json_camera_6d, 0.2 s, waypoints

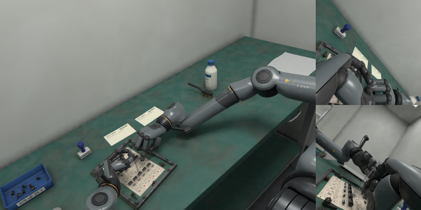R -58 190 876, -39 92 4, -62 -24 -75, 0, tips 24 44 81, 23 47 124, 6 44 75, -13 40 67. L -95 161 818, 68 -49 55, 65 5 -76, 0, tips 17 -34 108, 24 -53 110, 6 -45 64, -14 -42 57. Camera 1607, -14 -80 -59
{"right": {"position": [-0.058, 0.190, 0.876], "rotation": [0.678, 0.316, -0.664, -0.622, -0.235, -0.747], "gripper": 0.000, "thumb": [0.024, 0.044, 0.081], "index": [0.023, 0.047, 0.124], "middle": [0.006, 0.044, 0.075], "ring": [-0.013, 0.040, 0.067]}, "left": {"position": [-0.095, 0.161, 0.818], "rotation": [-0.343, -0.869, -0.357, 0.651, 0.054, -0.758], "gripper": 0.000, "thumb": [0.017, -0.034, 0.108], "index": [0.024, -0.053, 0.110], "middle": [0.006, -0.045, 0.064], "ring": [-0.014, -0.042, 0.057]}}

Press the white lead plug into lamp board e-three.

{"right": {"position": [-0.065, 0.199, 0.874], "rotation": [0.678, 0.316, -0.664, -0.622, -0.235, -0.747], "gripper": 0.000, "thumb": [0.024, 0.044, 0.081], "index": [0.024, 0.047, 0.124], "middle": [0.006, 0.044, 0.075], "ring": [-0.013, 0.040, 0.067]}, "left": {"position": [-0.095, 0.161, 0.818], "rotation": [-0.343, -0.868, -0.358, 0.650, 0.055, -0.758], "gripper": 0.000, "thumb": [0.019, -0.043, 0.104], "index": [0.023, -0.044, 0.104], "middle": [0.006, -0.045, 0.064], "ring": [-0.013, -0.043, 0.057]}}
